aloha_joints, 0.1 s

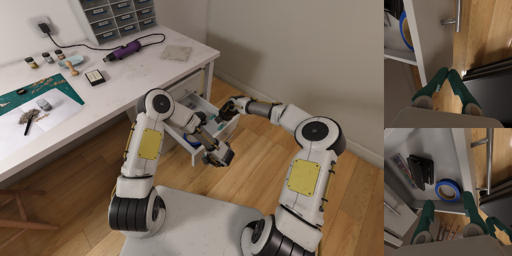R joints 22 60 55 87 141 -42 71, 545 14 161, 14 37 -92, -54 -75 -38, 55. L joints 10 58 54 123 86 -70 -123, 373 30 89, 33 35 -88, -68 -56 -48, 0. Torso joints 304. Camera 15 17 793, 59 14 -80, 23 -97 0
[0.178, 1.015, 0.947, 2.149, 1.498, -1.217, -2.142, 0.00, 0.377, 1.041, 0.956, 1.510, 2.457, -0.725, 1.246, 0.76, 0.304]

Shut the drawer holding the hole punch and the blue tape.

[0.157, 1.053, 0.909, 2.138, 1.457, -1.202, -2.106, 0.00, 0.375, 1.041, 0.955, 1.509, 2.456, -0.730, 1.246, 0.76, 0.304]
